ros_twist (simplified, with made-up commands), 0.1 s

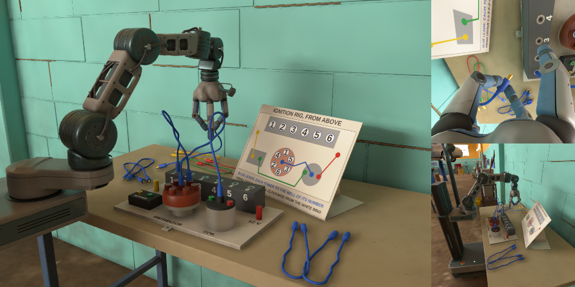R 615 -131 205, 6 8 -100, -69 72 1, 9, tips 0 -14 156, 97 0 156, 0 14 156, -110 0 150. Base. Camera -398 -1075 529, 71 65 -27, 67 -74 -2

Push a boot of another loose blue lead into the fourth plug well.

twist: {linear: {x: -0.062, y: -0.213, z: -0.053}, angular: {x: 0.60, y: -0.60, z: 0.46}}
gripper: {position: 0.000}
thumb: {thumb_x: 0.000, thumb_y: 0.000, thumb_z: 0.000}
index: {index_x: 0.000, index_y: 0.000, index_z: 0.000}
middle: {middle_x: 0.000, middle_y: 0.000, middle_z: 0.000}
ring: {ring_x: 0.000, ring_y: 0.000, ring_z: 0.000}
cmd_vel: {linear: {x: 0.000, y: 0.000}, angular: {z: 0.00}}
